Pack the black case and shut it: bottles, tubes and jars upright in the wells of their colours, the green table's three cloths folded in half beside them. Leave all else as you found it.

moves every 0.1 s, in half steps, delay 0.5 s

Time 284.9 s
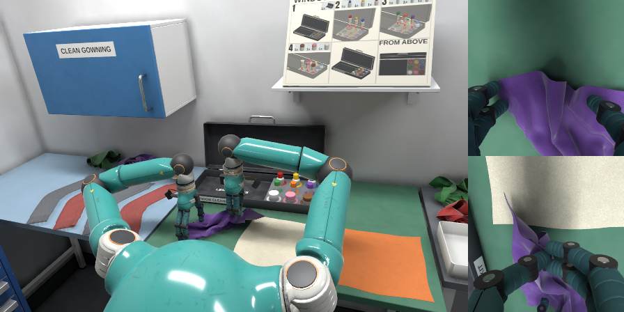C524 R490654482503600509467509406000t500496642i512507645m488506644e558610450 L451669486500600499542501591094t500556647i512441649m488449649e378628490

L498498499
L500490500
L500482500t500501500i500499500m500498500
L500478500t500503500i500501500m500497500
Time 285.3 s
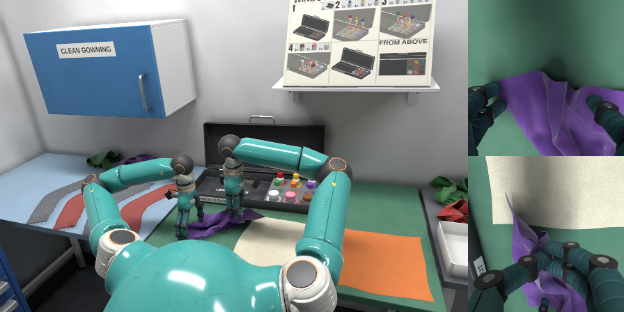C524 R490655482503600508467509406000t500496642i512507645m488506644e558610450 L451670486500600499542501591095t500556646i512441647m488446647e378629490

L500484504500504500500t500504500m500496500
L503492508499506502500t500501500i500503500m500500499
L503494508499504502500t500496500i500501500m500502500
L504496506500502500500t500491501i500504501m500506501
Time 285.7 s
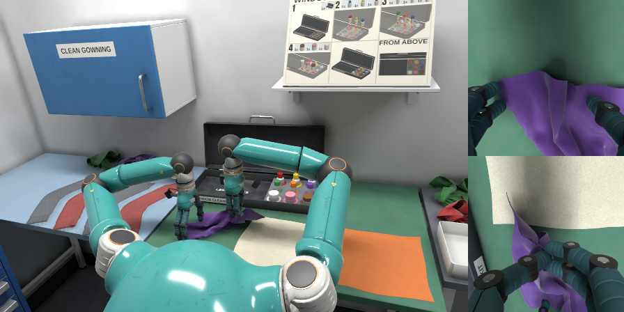C524 R490655482503600508467509406000t500496642i512507645m488506644e558610450 L451668486499600498542502591094t500555645i512441647m488446647e378628490

L504496506t500497500i500504500m500503500
L504496506t500498500m500504500
L504498506i500503499m500503499
L504498506t500499500i500504500m500504500
